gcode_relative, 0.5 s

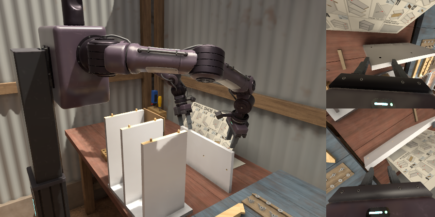R 593 -308 245, 12 31 -94, 43 84 33, 40. L 593 -6 209, -3 -39 -92, -7 -92 39, 66. Base. Camera -202 -932 711, 54 78 -31, 82 -57 1

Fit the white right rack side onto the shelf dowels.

T1 G91 G1 X-5.3 Y45.5 Z-3.0 A-8.5 B6.0 C-32.8 S39.9
T2 G91 G1 X0.1 Y0.3 Z-0.1 A0.0 B0.0 C0.0 S64.9
